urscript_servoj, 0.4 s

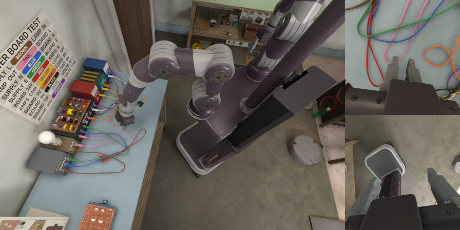R joints 52 -6 13 141 0 32 -31, 189 -353 226, 0 0 -100, -35 -94 0, 94. L joints 54 0 75 77 -46 16 79, 248 526 82, 0 34 -94, 100 0 0, 19. Torso joints 746. Base. Camera -148 513 872, 35 -27 -90, -56 -83 4
servoj([0.9047, -0.1049, 0.2221, 2.4691, -0.0073, 0.5532, -0.5433]) # right
rq_move(0) # right
servoj([0.9497, 0.0067, 1.3064, 1.3432, -0.8088, 0.2767, 1.3806]) # left
rq_move(204) # left
set_torso([0.746])
set_base([0.000, 0.000, 0.0000])

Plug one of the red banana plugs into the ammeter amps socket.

servoj([0.9062, -0.0867, 0.2414, 2.4711, -0.0050, 0.5144, -0.5466]) # right
servoj([0.9893, -0.1111, 1.3986, 1.4708, -0.8410, 0.2992, 1.6756]) # left
set_torso([0.754])
set_base([0.000, 0.000, 0.0001])
